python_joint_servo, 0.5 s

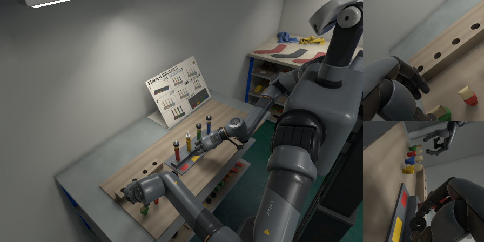R joints 37 44 -86 111 -32 -36 47, 456 67 68, 65 10 -75, 19 94 29, 11, tips 18 27 123, 25 63 125, 6 45 63, -14 43 56. L joints -17 63 -1 117 50 -50 18, 488 424 94, 1 -1 -100, -100 10 -1, 34, tips 17 -22 123, 26 -72 125, 6 -72 124, -13 -41 66. Torso joints 751. Camera 38 711 875, 48 -61 -63, -81 -58 -6
right.servo_j([0.650, 0.765, -1.505, 1.941, -0.563, -0.621, 0.824])
right.gripper.move(0.011)
right.move_thumb(0.018, 0.027, 0.123)
right.move_index(0.025, 0.063, 0.125)
right.move_middle(0.006, 0.045, 0.063)
right.move_ring(-0.014, 0.043, 0.056)
left.servo_j([-0.293, 1.106, -0.011, 2.034, 0.866, -0.870, 0.306])
left.gripper.move(0.034)
left.move_thumb(0.017, -0.022, 0.123)
left.move_index(0.026, -0.072, 0.125)
left.move_middle(0.006, -0.072, 0.124)
left.move_ring(-0.013, -0.041, 0.066)
torso.move(0.751)

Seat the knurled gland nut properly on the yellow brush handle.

right.servo_j([0.584, 0.774, -1.451, 1.942, -0.575, -0.574, 0.907])
right.gripper.move(0.000)
right.move_thumb(0.020, 0.040, 0.120)
right.move_index(0.024, 0.048, 0.120)
right.move_middle(0.006, 0.045, 0.064)
right.move_ring(-0.013, 0.043, 0.056)
left.gripper.move(0.033)
left.move_index(0.026, -0.072, 0.124)
left.move_middle(0.006, -0.072, 0.125)
